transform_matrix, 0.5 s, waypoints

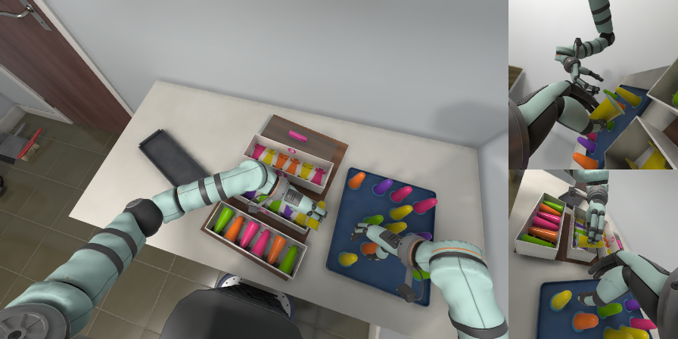R 378 -235 143, -18 8 -98, 69 72 -6, 38, tips 13 14 105, 18 64 106, 3 65 106. L 424 -107 126, 3 -58 -81, 24 79 -56, 22, tips 12 -22 104, 17 -56 105, 3 -56 105. Base. Camera 237 -29 760, 39 17 -91, 31 -95 -5
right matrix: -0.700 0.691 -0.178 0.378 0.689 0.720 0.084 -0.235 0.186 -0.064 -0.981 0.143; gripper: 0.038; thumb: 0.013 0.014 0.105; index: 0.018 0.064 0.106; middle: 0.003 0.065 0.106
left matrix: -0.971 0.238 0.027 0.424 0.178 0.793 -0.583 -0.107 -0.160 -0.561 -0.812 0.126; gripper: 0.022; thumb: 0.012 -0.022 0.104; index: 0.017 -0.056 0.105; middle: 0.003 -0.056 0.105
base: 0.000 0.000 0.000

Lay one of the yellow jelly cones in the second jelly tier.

right matrix: -0.754 0.656 -0.004 0.356 0.656 0.754 0.000 -0.237 0.003 -0.002 -1.000 0.113; thumb: 0.013 0.013 0.105; middle: 0.003 0.065 0.105
left matrix: -0.986 0.089 -0.140 0.437 0.157 0.774 -0.614 -0.079 0.053 -0.627 -0.777 0.111; gripper: 0.006; thumb: 0.013 -0.033 0.101; index: 0.017 -0.049 0.103; middle: 0.004 -0.052 0.104
